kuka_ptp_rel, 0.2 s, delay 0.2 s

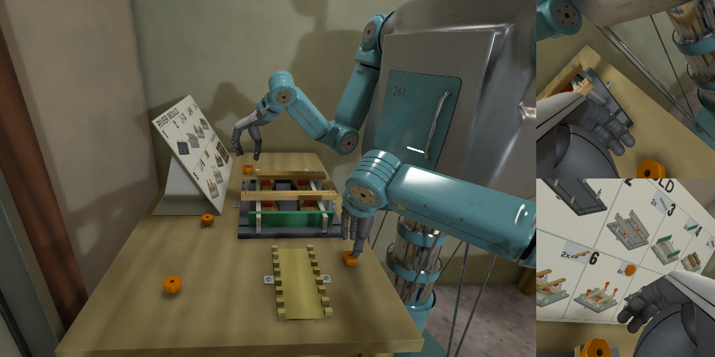R joints 16 5 -12 121 -29 -112 50, 429 -276 140, 0 -1 -100, 58 -81 1, 47, tips 14 16 124, 21 78 125, 4 78 126. L joints 34 40 -59 113 75 -71 -55, 290 92 56, -1 0 -100, 35 94 0, 42, tips 15 -18 124, 21 -74 125, 4 -75 125. Torso joints 383. Base. Camera 619 518 431, -28 -87 -41, -95 30 2

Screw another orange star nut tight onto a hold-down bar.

R: PTP_REL {A1 -0.21, A2 0.32, A3 0.05, A4 0.42, A5 0.69, A6 0.38, A7 -0.69}
R: GRIP(47.8)
L: GRIP(43.1)
